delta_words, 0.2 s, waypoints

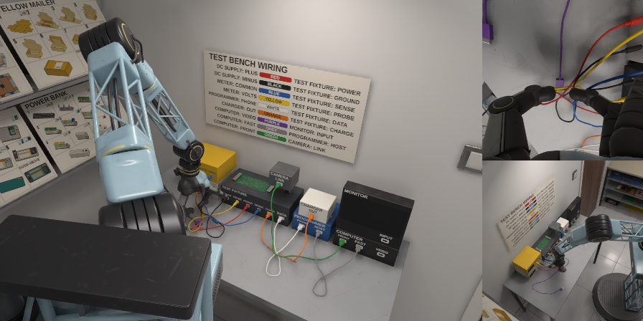R -158 908 1132, 4 100 5, 72 -6 69, 22, tips 0 -24 157, 30 125 157, 0 22 160, -30 125 157. Base. Camera 975, 1 52 86, 100 -2 0

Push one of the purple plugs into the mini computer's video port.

R left 2 down 19 away 2 open 1t500500500i500500499m500500500r500500500
